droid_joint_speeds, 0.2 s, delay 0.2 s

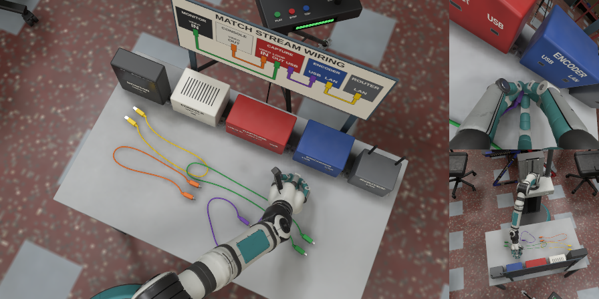R joints 28 51 88 103 21 -14, 774 -279 32, 75 -1 -66, -23 -94 -25, 14, tips 0 -13 147, 9 -2 145, 9 13 147, -8 15 147, -14 -7 147. Torso joints 664. Base. Camera 388 -238 1403, 27 13 -95, 43 -91 0

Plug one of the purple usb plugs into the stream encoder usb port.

[0.00, 0.00, 0.00, 0.00, 0.00, 0.00, 0.88, 0.000, -0.014, 0.000, 0.015, -0.002, 0.004, 0.005, 0.007, 0.000, -0.011, 0.008, 0.001, -0.016, 0.001, -0.001, 0.000, 0.000, 0.000, 0.00]
